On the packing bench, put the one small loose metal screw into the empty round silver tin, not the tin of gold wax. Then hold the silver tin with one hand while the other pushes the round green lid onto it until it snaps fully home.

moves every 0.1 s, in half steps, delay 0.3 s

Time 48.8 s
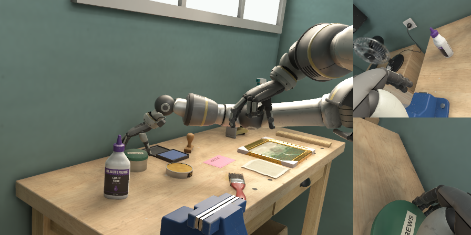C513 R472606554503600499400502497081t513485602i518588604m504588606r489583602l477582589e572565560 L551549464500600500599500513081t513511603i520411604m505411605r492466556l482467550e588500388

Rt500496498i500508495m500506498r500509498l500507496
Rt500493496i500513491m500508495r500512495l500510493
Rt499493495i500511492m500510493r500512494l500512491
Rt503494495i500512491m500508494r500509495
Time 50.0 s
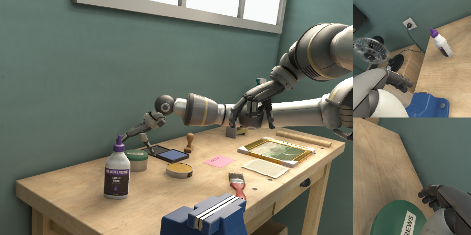C513 R472606554503600499400502497081t513476596i517604595m504603597r489604594l476600576e572565560 L551549464500600500599500513081t513511603i520411604m505411605r492466556l482467550e588500388

R506510511469510512500
R506510511468510511500
R505510509466510512500e525518518
R505512509467510513500
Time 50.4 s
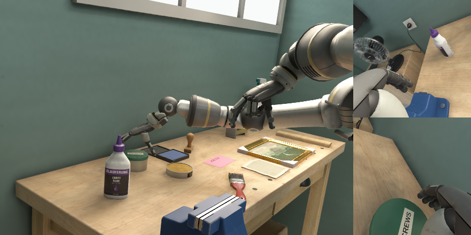C513 R473607556496599485400497502081t513476596i517603596m504603597r489604594l476600576e576568564 L551549464500600500599500513081t513511603i520411604m505411605r492466556l482467550e588500388

R505514509467512513500
R504516505468510511500
R502516506468510511500
R501518504467510513500
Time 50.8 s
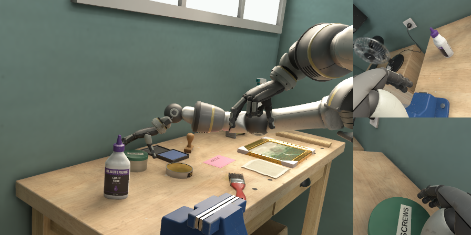C513 R473609557486591462401489511081t512476596i517603596m504603597r489604594l476600576e581572568 L551549464500600500599500513081t513511603i520411604m505411605r492466556l482467550e588500388

R501518502469510512500
R501518502470510511500
R498514501476508509500
R497514500484506505500
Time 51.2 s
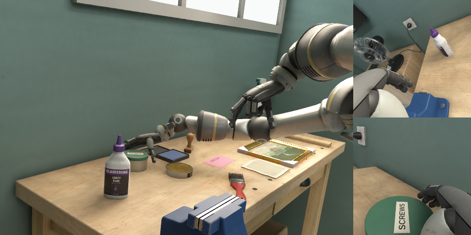C513 R474612558474577442404484522081t512476596i517603596m504603597r489604594l476600576e585579567 L551549464500600500599500513081t513511603i520411604m505411605r492466556l482467550e588500388

hold
R502504499498500501500
hold
R500500500
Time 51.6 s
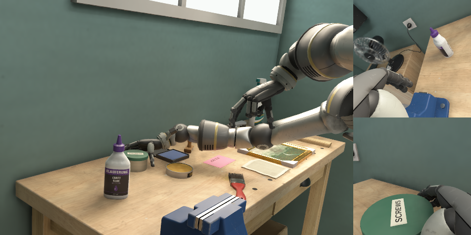C513 R473614558465564431406483531081t512476596i517603596m504603597r489604594l476600576e586584565 L551549464500600500599500513081t513511603i520411604m505411605r492466556l482467550e588500388

Rt500502501i500498502m500499501r500497502
Rt500505503i500494504m500496504r500493504l500498503
Ri500493504
Ri500493504m500495503r500494503l500497503
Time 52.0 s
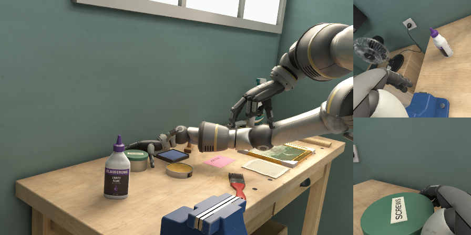C513 R473615558465563431407483531081t512476596i517603596m504603597r489604594l476600576e586584564 L551549464500600500599500513081t513511603i520411604m505411605r492466556l482467550e588500388

Rt500502501i500495503m500494503r500495503l500496504
Ri500496503m500494503r500496503l500496504
Rt500503501i500495503m500495503r500496503l501495504
Ri500493503m500495503r500495502
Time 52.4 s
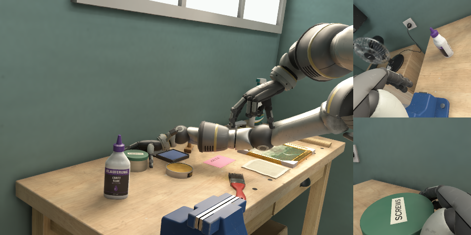C513 R473615558465563431407483531081t512480599i517596600m504599601r489597598l476597578e586584564 L551549464500600500599500513081t513511603i520411604m505411605r492466556l482467550e588500388

Rt500504502i500493503m500495502r500494501l500495503
Rt500504503m500494501r500494500l500494504
Ri500496501m500495500r500495500
Rt500500499i500501500m500495500r500495500
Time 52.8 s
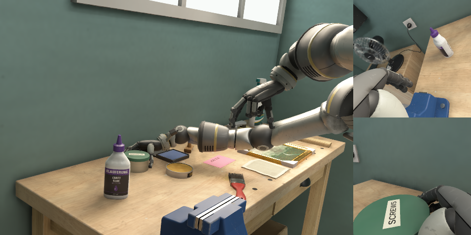C513 R473615558465563431407483531081t512483600i517590604m504592604r490591602l476592583e586584564 L551549464500600500599500513081t513511603i520411604m505411605r492466556l482467550e588500388

Rt500500499m499495500r500494500l500498501
Rm499495500r500495500l500497502
Rm500495500r500495500
Rt500499500m500495500r500495500l500501500
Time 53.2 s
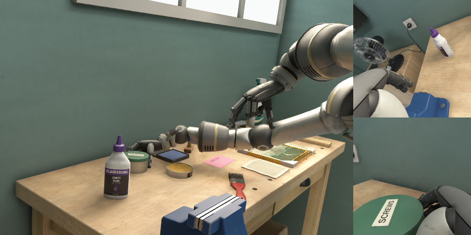C513 R473615558465563431407483531081t513486602i517583606m504585605r490584602l476586587e586584564 L551549464500600500599500513081t513511603i520411604m505411605r492466556l482467550e588500388

Rm500495500r500495500l500499500
Rm500495500r500495500l500496502
Rm500495500r500495500l500495502
Rm500495500r500495500l500495502
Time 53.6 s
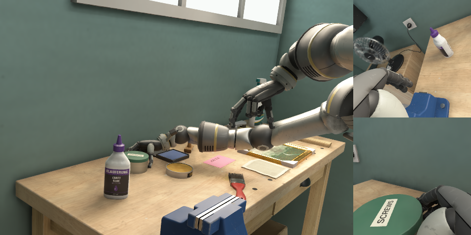C513 R473615558465563431407483531081t513485601i517586605m503579605r490577602l476584588e586584564 L551549464500600500599500513081t513511603i520411604m505411605r492466556l482467550e588500388

Rm500495500r500495500
Rm500495500r500495500l500496501
Rm500495500r500495500l500494501
Rm500495500r500495500l500494500
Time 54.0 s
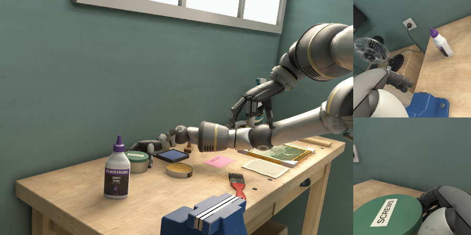C513 R473615558465563431407483531081t513484601i517586605m503573605r490571602l477578590e586584564 L551549464500600500599500513081t513511603i520411604m505411605r492466556l482467550e588500388

Rt500505502i500499500m500499500r500507500l500501500
Rt500511503i500497501
Rt500517504i500494501m500498499
Ri500496501m500494499
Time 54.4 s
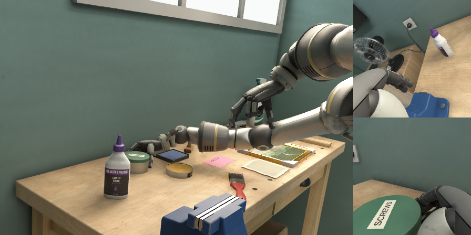C513 R473615558465563431407483531081t513483600i517586605m503568605r490565602l477571592e586584564 L551549464500600500599500513081t513511603i520411604m505411605r492466556l482467550e588500388

R500498500t499508502i500497501m500490498
R500486500t499513503i500491500m501483497r500496500l500496500
R500472500r500494500l500494500
R501464502t499516504i500495500
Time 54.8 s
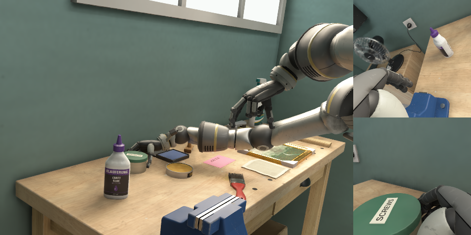C513 R473615558465563431407483531073t514492603i517581606m503573606r490573602l477575592e586584564 L551549464500600500599500513081t513511603i520411604m505411605r492466556l482467550e588500388

R500466500i500499500m500488498
R500480500
Rt500512502i500497499m500495499r500499500
Rt501507500i500496499m500499500r500498500l500499500
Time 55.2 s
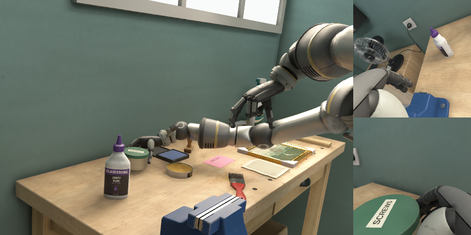C513 R473610558465563431407482531071t513489603i517576606m503569606r490568602l477569592e587583567 L551549464500600500599500513081t513511603i520411604m505411605r492466556l482467550e588500388

Rt500489498i500506499m500501502r500499500l500498500
Rt500491497i500504499m500498501r500496500l500495500
Rt500494498i500500499m500496501r500495500l500495500
R500500500m500495500r500495500l500495500
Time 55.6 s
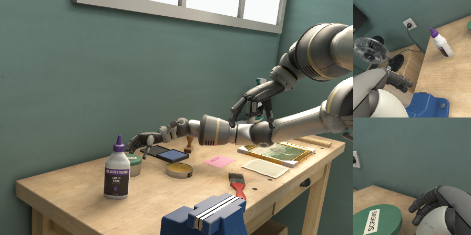C513 R473607558465563431407483531045t513507607i517572606m503558604r490566602l477568592e587582568 L551549464500600500599500513081t513511603i520411604m505411605r492466556l482467550e588500388

Rt500503499i500495500m500495500r500495500l500495500
Rt500504500i500494501m500495500r500495500l500495500
Rt500505500i500494500m500495500r500495500l501495500
Rt500506500i501495500m500495500r500495500l501495500
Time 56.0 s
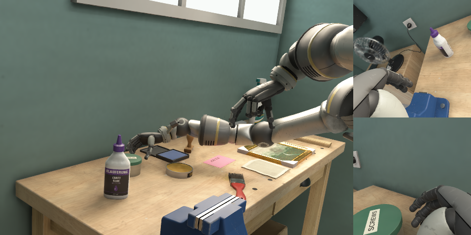C513 R473607558465563431407483531052t513500605i517574605m503555605r490562602l476563592e587582568 L551549464500600500599500513081t513511603i520411604m505411605r492466556l482467550e588500388

Rt500505500i501496500m500495500r500495500l500495500
Rt500506500i500495500m500495500r500495500l500495500
Rt500506500i500495500m500495500r500495500l500495500
Rt500507500i500495500m500496500r500495500l500495500
